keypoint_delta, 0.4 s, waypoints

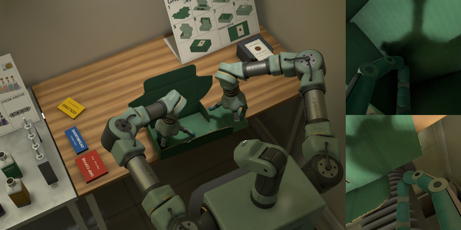R 195 1399 1021, 21 97 -12, 83 -24 -49, 73, tips 0 -117 122, 7 4 147, -8 4 147. L -95 1436 947, -19 98 -3, 93 19 30, 73, tips 0 117 122, 7 -4 147, -8 -4 147. Base. Camera 2262, -3 80 60, 100 4 0

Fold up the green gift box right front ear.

R501500499505498498497500503t500501501i499499500m500500500 L498501500497498499505500501t500500500i499500499m500500500 B500500500
